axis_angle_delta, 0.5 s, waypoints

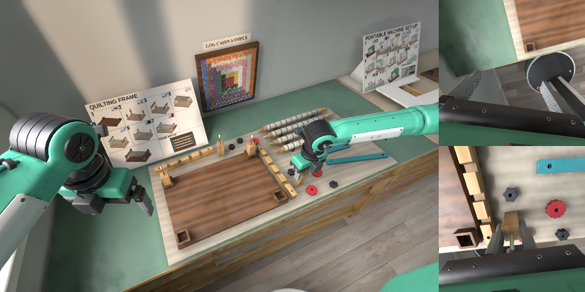R 425 -367 67, 0 0 -100, -30 -95 0, 27. L 584 157 314, 0 0 -100, -71 -71 -1, 110. Base. Camera 296 112 709, 52 -42 -75, -67 -74 -5

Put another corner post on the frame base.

right position: 0.0 0.0 1.4; gripper: 0.0
left position: 0.0 0.0 0.0
base: 0.0 0.0 0.0
